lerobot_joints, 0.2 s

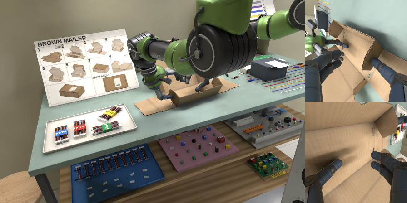R joints -20 12 69 3 -80 -73, 498 35 43, -2 69 -73, -3 73 69, 59, tips 0 -38 145, 12 38 146, -12 38 146. L joints 10 -8 95 12 -86 -85, 436 152 80, 21 -76 -62, -16 60 -79, 60, tips 0 40 145, 12 -38 146, -12 -38 146. Torso joints 760. Base. Camera -289 479 443, 84 -27 -47, -34 -94 -8
{"right_j1.pos": -19.9, "right_j2.pos": 12.2, "right_j3.pos": 68.8, "right_j4.pos": 3.3, "right_j5.pos": -79.7, "right_j6.pos": -72.6, "right_grip.pos": 47, "right_thumb_x.pos": 0.0, "right_thumb_y.pos": -37.8, "right_thumb_z.pos": 145.2, "right_index_x.pos": 11.5, "right_index_y.pos": 38.2, "right_index_z.pos": 146.2, "right_middle_x.pos": -11.5, "right_middle_y.pos": 37.8, "right_middle_z.pos": 146.3, "left_j1.pos": 10.1, "left_j2.pos": -7.9, "left_j3.pos": 95.4, "left_j4.pos": 11.8, "left_j5.pos": -86.4, "left_j6.pos": -85.4, "left_grip.pos": 48, "left_thumb_x.pos": 0.0, "left_thumb_y.pos": 39.5, "left_thumb_z.pos": 145.3, "left_index_x.pos": 11.5, "left_index_y.pos": -37.9, "left_index_z.pos": 146.4, "left_middle_x.pos": -11.5, "left_middle_y.pos": -37.9, "left_middle_z.pos": 146.4, "t1.pos": 760.1, "forward.pos": 0.0, "left.pos": 0.0, "turn_left.pos": 0.0}

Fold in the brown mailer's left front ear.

{"right_j1.pos": -19.6, "right_j2.pos": 12.4, "right_j3.pos": 66.8, "right_j4.pos": 3.9, "right_j5.pos": -77.9, "right_j6.pos": -73.3, "right_grip.pos": 70, "right_thumb_x.pos": 0.0, "right_thumb_y.pos": -66.8, "right_thumb_z.pos": 143.7, "right_index_x.pos": 11.5, "right_index_y.pos": 38.5, "right_index_z.pos": 146.3, "right_middle_x.pos": -11.5, "right_middle_y.pos": 38.5, "right_middle_z.pos": 146.3, "left_j1.pos": 3.1, "left_j2.pos": -5.1, "left_j3.pos": 92.6, "left_j4.pos": 8.8, "left_j5.pos": -86.6, "left_j6.pos": -86.2, "left_grip.pos": 48, "left_thumb_x.pos": 0.0, "left_thumb_y.pos": 38.3, "left_thumb_z.pos": 145.4, "left_index_x.pos": 11.5, "left_index_y.pos": -38.3, "left_index_z.pos": 146.5, "left_middle_x.pos": -11.5, "left_middle_y.pos": -38.2, "left_middle_z.pos": 146.5, "t1.pos": 759.1, "forward.pos": 0.0, "left.pos": -0.1, "turn_left.pos": 0.0}
